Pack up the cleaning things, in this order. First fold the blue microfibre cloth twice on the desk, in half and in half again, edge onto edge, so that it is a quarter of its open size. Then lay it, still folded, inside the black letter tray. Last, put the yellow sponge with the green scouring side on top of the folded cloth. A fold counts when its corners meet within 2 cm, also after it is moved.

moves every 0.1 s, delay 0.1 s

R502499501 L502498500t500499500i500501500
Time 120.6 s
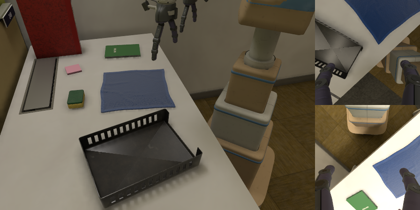C540 R535604522500600500449500414126t500426646i500574647e571516557 L504592435500600500551500586126t500575646i500426647e513486394

R505497506 L502499502t500488500i500512500
R511495514e504490516 L503499504
R518493525e508482526 L503499505t500489500i500511500
R524492535e513479536 L504499505t500493500i500511500
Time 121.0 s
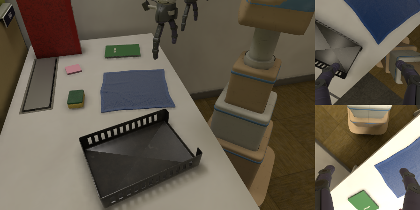C540 R537603525500600500449500414126t500426646i500574647e572515560 L505592436500600500551500586110t500564646i500437647e513486395

R528491540e517484541 L503499505t500494500i500511500
R530490543 L503500505t500495500i500511500
R529489542 L503500505t500494500i500511500
R528490540 L503500504t500493500i500511500
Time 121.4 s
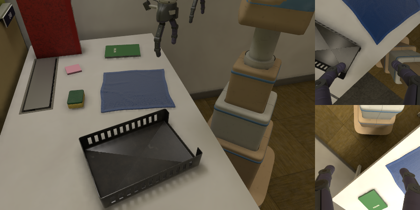C540 R549600542499600500449499414126t500426646i500574647e579508577 L505592438500600500551500586090t500556646i500449647e512486397

R525491536 L503499504t500492500i500511500
R520493528 L503499504t500492500i500511500
R513495518 L503499504t500492500i500512500
Lt500492500i500510500
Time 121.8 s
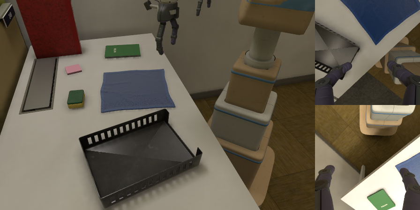C540 R558597555500600500449500414126t500426646i500574647e589505591 L506592440500600500551500586067t500546646i500462647e512486399

Lt500493500i500505500
R501499500 Lt500489500i500504500
Lt500499499i500503499
Lt500493498i500514496
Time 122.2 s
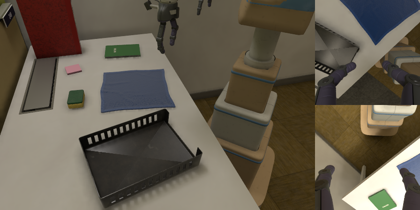C540 R558597556500600500449500414126t500426646i500574647e591505592 L506593440500600500551500586049t500536647i500470647e511486399

Lt500495500i500501500
R503498501 L503497500t500496501
L503497500t500497501
hold
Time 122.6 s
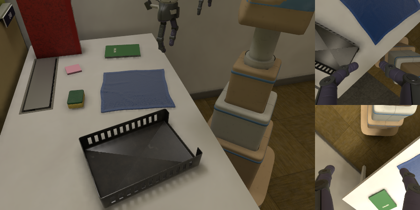C540 R559597556500600500449500414126t500426646i500574647e591505593 L506592440500600500551500586041t500531646i500473646e512486399

hold
Li500499500
hold
L501498500500499500500
L499497497500496501500
L497496493500490502500
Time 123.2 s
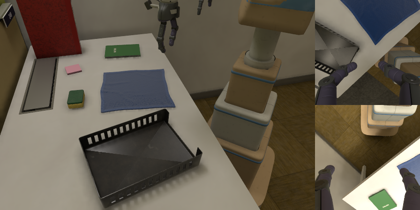C540 R559597556500600500449500414126t500426646i500574647e591505593 L506592440500600500550500587042t500530646i500471647e512486399

L495494489500485502500e505499491
L493493486501480502500e508496488
L491492483502474503500e511497483
L491492480502468503500e513499480
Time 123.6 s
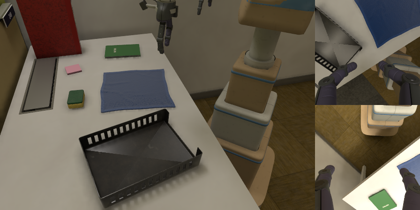C540 R559597556500600500449500414126t500426646i500574647e591505593 L503590435497600501528500596042t500530646i500471647e514485394

L493493478503464502500e515501477
L494493477505460501500e517503474
L497495478506456500500e517507473
L499498479507452498500e517512472
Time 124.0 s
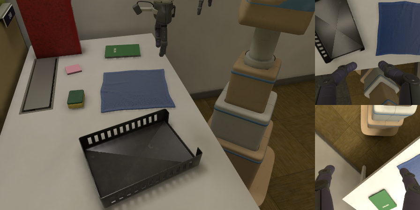C540 R559596556500600500449500414126t500426646i500574647e591505593 L499588426494600505475494597042t500530646i500471647e521486384

L503502483509450496500e517517472
L506505488510449494500e516522473
L509508494511448492500e515526475
L512511502512449489500e512531478
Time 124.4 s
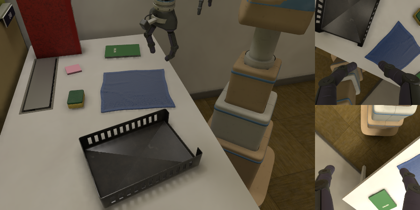C540 R559597556500600500449500414126t500426646i500574647e591505593 L500590420494599514418487555042t500530646i500471647e529493371

L515513510512449485500e507536482
L516514518512451482500e503539486
L517514527512452479500e498542492
L518513534510457478500e492542498
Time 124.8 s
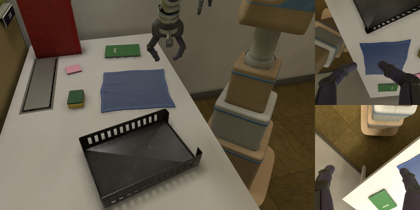C540 R559597556500600500449500414126t500426646i500574647e591505593 L506596425501595530401505486042t500530646i500471647e532506363

L519511539508460476500e486541505
L519508541505463475500e482538510
L519504542502466474500e478534516
L518502540499470475500e475525521
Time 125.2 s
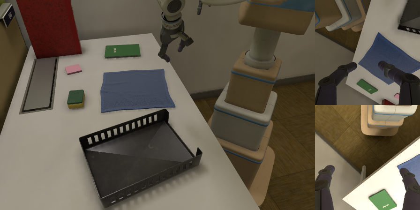C540 R559596556500600500449500414126t500426646i500574647e591505593 L513600442513590542431539439042t500530646i500471647e528522364

L517500538495473477500e472516526
L516498533492474479500e471508529
L513497527489476482500e472499530
L510496520487478485500e474493530
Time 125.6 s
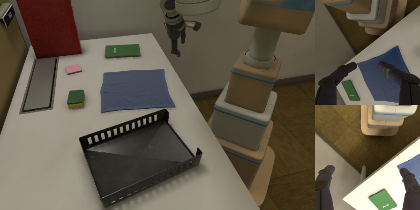C540 R559597556500600500449500414126t500426646i500574647e591505593 L520601456524587542474548416042t500530646i500471647e517530374

L506496514485478488500e475489532
L503496509483478492500e478484531
L499496504483479495500e482480529
L495495500484480498500e486478526
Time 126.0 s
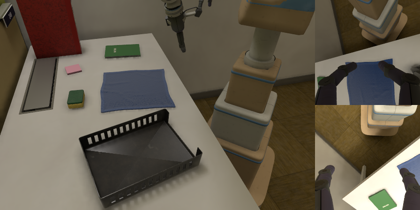C540 R559597556500600500449500414126t500426646i500574647e591505593 L522600461525593528512526404042t500530646i500471647e506523389

L492494497485481500500e489477524
R502499500 L490495494485481502500e491477523
L489493493487482504500e494477520
L489493493489484504500e496479516
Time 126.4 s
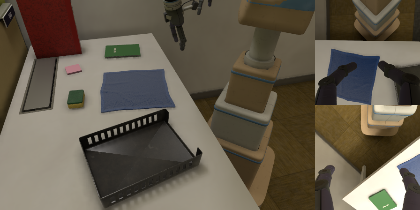C540 R559596556500600500449500414126t500426646i500574647e591505593 L518598459519597516534509406042t500530646i500471647e503516396

L490493493491487504500e497482512
L492494493493489504500e499485511
L494495495495492504500e499490508
L496496497496494502500e499493507
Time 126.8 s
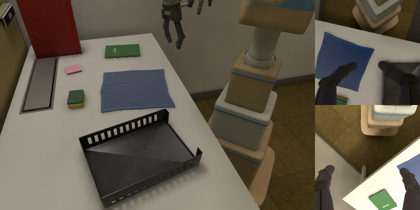C540 R559597556500600500449500414126t500426646i500574647e591505593 L513596456511599508550501414042t500530646i500471647e502509401

L499497499498497501500e499496505
hold
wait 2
L502499500
R502502500e500505500 L502501500e499507501
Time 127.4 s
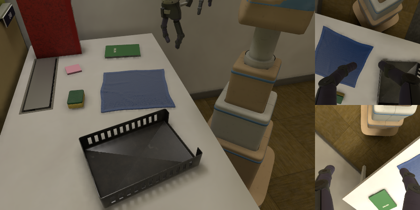C540 R559596556500600500449500414126t500426646i500574647e591505593 L512596455509599506554500416042t500530646i500471647e502507402

R502506500e500514502 L501506500e498516500
R502512500e500523503 L501512500e498525499
R501517500e500529503 L501517500e498530500
R501522500e499533503 L502521500e498534500
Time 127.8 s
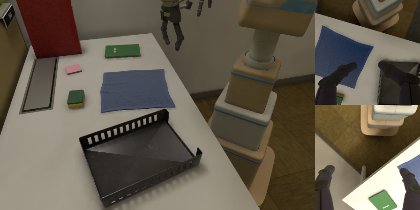C540 R559599556500600500449500414126t500426646i500574647e591510593 L512599455509599506554500416042t500530646i500471647e502512402

R502525501e499534502 L502524500e498535501
R502526501e499533502 L502525500e498534501
R502523500e499530501 L501523500e498530501
R501518500e499525501 L501518501e499525502
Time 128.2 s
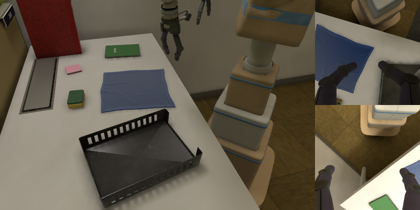C540 R559610556500600500449500414126t500426646i500574647e591523594 L512609455509599506554500416042t500530646i500471647e501526401

R502518500e500524500 L502517500e499524501
R502520500e500526501 L502520500e499527501
R502522500e499529501 L502522500e499529501
R501521500e499528501 L501521500e499528502
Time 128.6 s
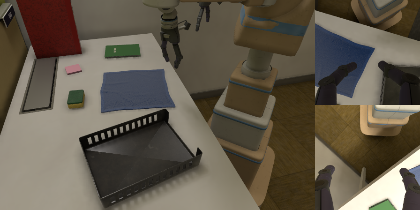C540 R559618556500600500449500414126t500426646i500574647e590534595 L512618455509599506554500416042t500530646i500471647e501537401

R501519500e499526501 L501518501e499525502
R501519500e499524501 L502518501e498524502
R502522500e499525501 L502521500e498526502
R502518500e499521501 L501518500e498521501
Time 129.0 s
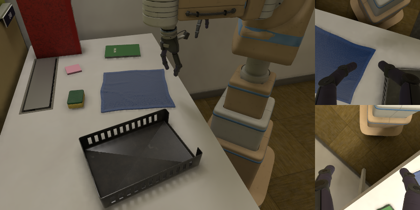C540 R559627556500600500449500414126t500426646i500574647e590544595 L512627455509599506554500416042t500530646i500471647e501548401

R501517500e499520501 L501517500e498518501
R501519500e499521501 L502519500e498521502
R501521500e499522501 L501520501e498523502
R501521500e499523501 L501521501e498523502
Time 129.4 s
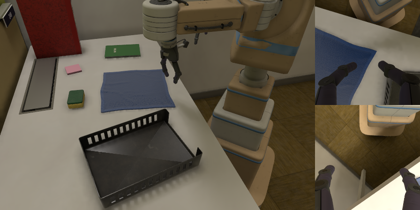C540 R559636556500600500449500414126t500426646i500574647e590553596 L512635455509599506554500416042t500530646i500471647e500557401

R502523500e499525501 L501523500e498525502
R501519500e499521501 L502518500e498521502
R501518501e499519501 L502517500e499519501
R502517500e499519501 L502517500e498519501
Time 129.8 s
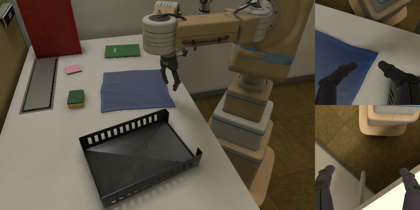C540 R559645556500600500449500414126t500426646i500574647e589563596 L512644455509599506554500416042t500530646i500471647e500566401

R502514500e499518501 L501514500e498519501
R501509500e499513501 L501509500e499514501
hold
hold
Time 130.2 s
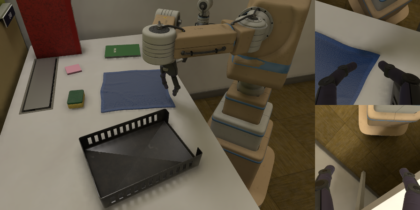C540 R559651556500600500449500414126t500426646i500574647e589569597 L512651455509599506554500416042t500530646i500471647e499573401

hold
hold
hold
L501511501498500504500e495502511
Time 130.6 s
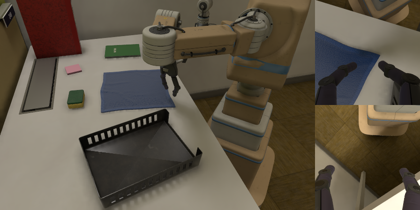C540 R559651556500600500449500414126t500426646i500574647e589569596 L512651455509599506554500416042t500530646i500471647e499573401

L501522502495500507500e493504522
L501526502495500507500e493502524
L500523502497500505500e495501519
L501521500e497502512
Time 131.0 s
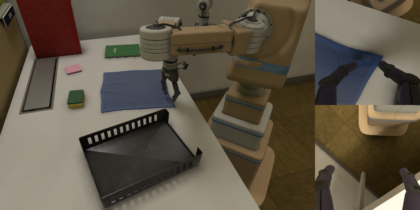C540 R559651556500600500449500414126t500426646i500574647e589570596 L511660456501600500554500416042t500530646i500471647e498574407

L501518500e498503508
L501511500
hold
hold
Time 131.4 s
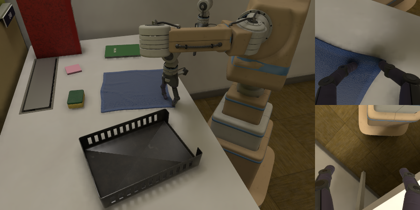C540 R559651556500600500449500414126t500426646i500574647e589570597 L511665456500600500554500416041t500530646i500472646e497574411

hold
Li500498501
L501501500t500499500e500498502
L500501501e499495505
L500501502t500496500i500502501e498495507
L499501503t500490498i500514497
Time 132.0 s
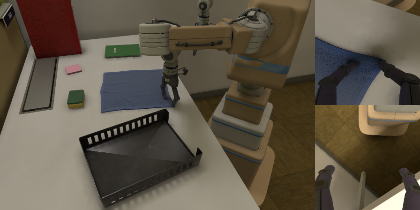C540 R559651556500600500449500414126t500426646i500574647e589569596 L511665456500600500553500415041t500530646i500472646e497573411

L499501503t500480494i500528490
L499501503t500473489i500538482
L500500503t500477490i500531484
L500499503t500484494i500520491
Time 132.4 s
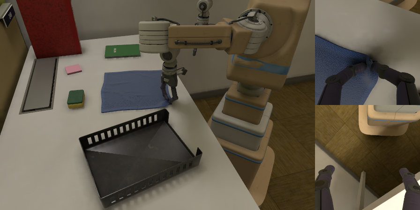C540 R559651556500600500449500414126t500426646i500574647e589570596 L510666457500600500554500416002t500512641i500493640e497572413

L499498503t500487496i500516493
Lt500490497i500513495
Lt500493499i500508498
Lt500496500i500504500
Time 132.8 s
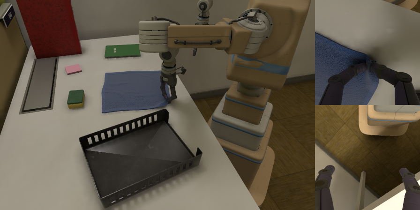C540 R559651556500600500449500414126t500426646i500574647e589570596 L510666459500600500554500416002t500512643i500493642e496572414

Lt500491497i500511496
Li500510496
Lt500484493i500520490
Lt500478489i500527484
L499494500500501500500t500478488i500528483
L496482499500503500500t500478488i500529482
L490469498500505501500e504476494
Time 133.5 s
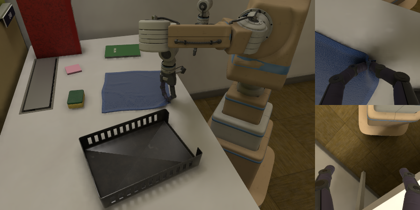C540 R559651556500600500449500414126t500426646i500574647e589570596 L509664458500600500553500415001t500511644i500493643e496572413

L485458498500507501500e507464492
L479457497500510500500e510461492
L476466496500513500500e509472493
L472473496500517500500
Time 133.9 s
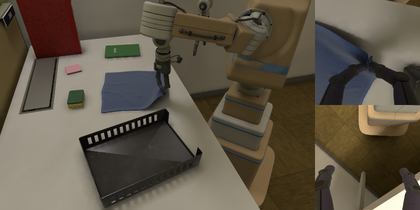C540 R559651556500600500449500414126t500426646i500574647e589570596 L502649457500600500542500409001t500511644i500493643e499559409

L469481495499518500500
L467486495499519500500
L466489495500519501500
L465492495500519503500
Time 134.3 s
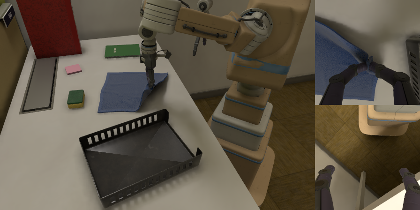C540 R559651556500600500449500414126t500426646i500574647e589570596 L488642456500600500518500402001t500511644i500493643e501554407

L466496495500519506500
L468499495500518507500
L471501495501517507500
L479501496501512505500
